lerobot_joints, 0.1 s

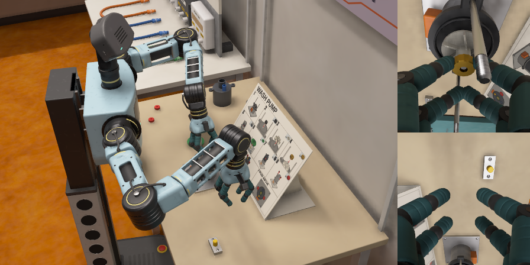R joints 105 85 -91 118 -82 102 24, 385 -363 205, 0 0 -100, -99 -17 0, 27, tips 19 -22 131, 19 21 131, -19 21 131, -19 -21 131. L joints 95 24 -96 121 -97 67 118, 347 -53 128, 11 -32 -94, 95 32 0, 16, tips 20 16 130, 19 -16 130, -19 -5 126, -19 5 126. Torso joints 704. Base. Camera 179 -1376 1277, 8 78 -62, 99 -14 -4
{"right_j1.pos": 105.4, "right_j2.pos": 84.5, "right_j3.pos": -91.0, "right_j4.pos": 117.6, "right_j5.pos": -81.9, "right_j6.pos": 101.9, "right_j7.pos": 24.2, "right_grip.pos": 24, "right_thumb_x.pos": 18.6, "right_thumb_y.pos": -21.9, "right_thumb_z.pos": 130.9, "right_index_x.pos": 18.6, "right_index_y.pos": 21.3, "right_index_z.pos": 131.1, "right_middle_x.pos": -18.6, "right_middle_y.pos": 21.1, "right_middle_z.pos": 131.1, "right_ring_x.pos": -18.6, "right_ring_y.pos": -21.2, "right_ring_z.pos": 131.1, "left_j1.pos": 95.3, "left_j2.pos": 23.6, "left_j3.pos": -96.2, "left_j4.pos": 121.1, "left_j5.pos": -97.1, "left_j6.pos": 66.6, "left_j7.pos": 118.0, "left_grip.pos": 14, "left_thumb_x.pos": 19.5, "left_thumb_y.pos": 15.8, "left_thumb_z.pos": 129.6, "left_index_x.pos": 18.6, "left_index_y.pos": -16.2, "left_index_z.pos": 129.9, "left_middle_x.pos": -18.6, "left_middle_y.pos": -5.2, "left_middle_z.pos": 126.2, "left_ring_x.pos": -18.6, "left_ring_y.pos": 4.6, "left_ring_z.pos": 126.1, "t1.pos": 704.4, "forward.pos": 0.0, "left.pos": 0.0, "turn_left.pos": 0.0}

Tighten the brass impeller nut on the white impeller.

{"right_j1.pos": 105.4, "right_j2.pos": 84.6, "right_j3.pos": -91.0, "right_j4.pos": 117.4, "right_j5.pos": -81.8, "right_j6.pos": 102.0, "right_j7.pos": 24.0, "right_grip.pos": 25, "right_thumb_x.pos": 18.6, "right_thumb_y.pos": -22.0, "right_thumb_z.pos": 130.9, "right_index_x.pos": 18.6, "right_index_y.pos": 22.1, "right_index_z.pos": 131.0, "right_middle_x.pos": -18.6, "right_middle_y.pos": 20.6, "right_middle_z.pos": 130.9, "right_ring_x.pos": -18.6, "right_ring_y.pos": -21.0, "right_ring_z.pos": 131.0, "left_j1.pos": 95.1, "left_j2.pos": 23.5, "left_j3.pos": -95.8, "left_j4.pos": 120.4, "left_j5.pos": -96.1, "left_j6.pos": 66.2, "left_j7.pos": 114.9, "left_grip.pos": 1, "left_thumb_x.pos": 19.0, "left_thumb_y.pos": -8.5, "left_thumb_z.pos": 117.0, "left_index_x.pos": 18.6, "left_index_y.pos": 20.1, "left_index_z.pos": 106.2, "left_middle_x.pos": -18.6, "left_middle_y.pos": 18.8, "left_middle_z.pos": 109.9, "left_ring_x.pos": -18.6, "left_ring_y.pos": -18.8, "left_ring_z.pos": 109.8, "t1.pos": 704.5, "forward.pos": 0.0, "left.pos": -0.2, "turn_left.pos": 0.0}
